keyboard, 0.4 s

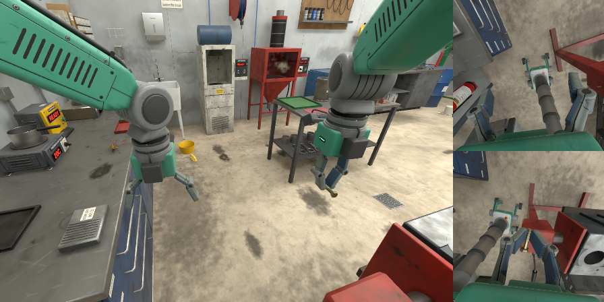R 214 274 334, 0 100 0, 99 0 17, 8. L -137 314 318, 0 100 0, 98 0 17, 116. Base. Head -10 30. Camera 1517, 0 50 86, 100 0 0

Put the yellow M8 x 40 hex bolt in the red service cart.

R> a1 x8 L> a1 B 73 0 0.4
